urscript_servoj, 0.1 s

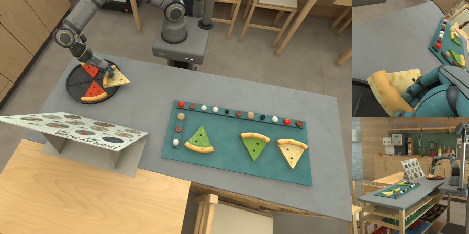R joints 65 50 45 69 -3 87 -116, 439 -225 82, 0 -6 -100, 4 100 -6, 14, tips 13 26 104, 18 53 105, 4 54 105. Torso joints 464. Base. Camera 880 220 763, -40 -11 -91, -24 97 -1
servoj([1.1411, 0.8722, 0.7774, 1.2028, -0.0484, 1.5188, -2.0183])
rq_move(210)
set_thumb([0.013, 0.026, 0.104])
set_index([0.018, 0.053, 0.105])
set_middle([0.004, 0.054, 0.105])
set_torso([0.464])
set_base([0.000, 0.000, 0.0000])

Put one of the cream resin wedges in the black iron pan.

servoj([1.1413, 0.8726, 0.7779, 1.2014, -0.0474, 1.5205, -2.0183])
rq_move(255)
set_thumb([0.015, 0.045, 0.097])
set_index([0.017, 0.041, 0.101])
set_middle([0.004, 0.046, 0.102])
set_base([0.000, -0.051, 0.0000])
